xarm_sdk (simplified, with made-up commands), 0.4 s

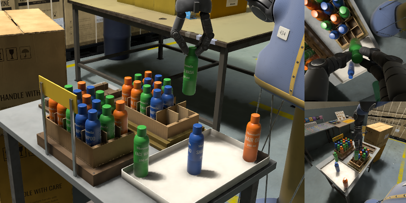R 578 -19 329, -1 1 -100, -93 36 1, 15, tips 0 -18 176, 15 19 178, -15 20 178. Base. Camera 1288 1063 706, -43 -81 -40, -89 46 3
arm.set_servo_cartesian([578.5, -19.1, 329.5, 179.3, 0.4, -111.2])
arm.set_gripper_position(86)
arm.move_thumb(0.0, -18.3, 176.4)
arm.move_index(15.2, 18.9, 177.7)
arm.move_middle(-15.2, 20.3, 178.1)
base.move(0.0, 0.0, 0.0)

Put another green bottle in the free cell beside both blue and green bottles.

arm.set_servo_cartesian([572.3, -101.0, 314.1, 178.9, -0.1, -111.7])
arm.set_gripper_position(4)
arm.move_thumb(0.0, -8.7, 172.6)
arm.move_index(15.2, 12.1, 175.7)
arm.move_middle(-15.2, 11.4, 175.3)
